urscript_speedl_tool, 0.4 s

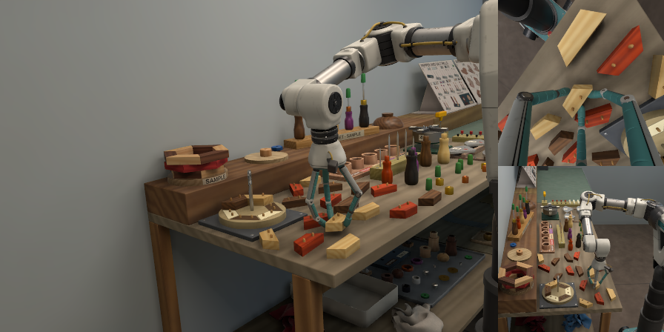R 174 372 1004, 8 99 13, -86 0 51, 36, tips 0 -31 199, 16 11 199, -18 12 199. Base. Camera 403, -2 22 98, 100 7 0

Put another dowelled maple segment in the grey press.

speedl(in_tool([-0.004, 0.081, -0.057, 0.26, -0.01, 1.68]), a=5)
rq_move(225)
set_thumb([0.000, 0.000, 0.000])
set_index([0.003, -0.001, 0.002])
set_middle([-0.006, -0.002, 0.001])
set_base([0.000, 0.000, 0.000])
